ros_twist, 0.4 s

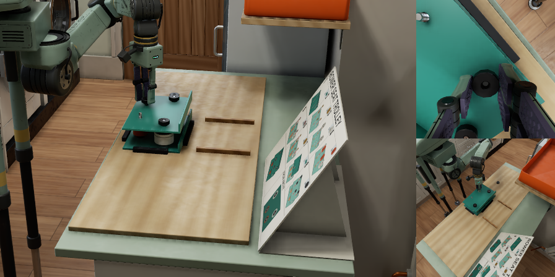R 493 -4 102, 0 0 -100, -64 76 0, 27. Base. Camera 617 -1782 796, 2 91 -42, 100 -2 2

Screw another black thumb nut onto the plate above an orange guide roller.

twist: {linear: {x: 0.001, y: -0.001, z: 0.000}, angular: {x: 0.00, y: 0.00, z: -2.03}}
gripper: {position: 0.021}
cmd_vel: {linear: {x: 0.000, y: 0.000}, angular: {z: 0.000}}
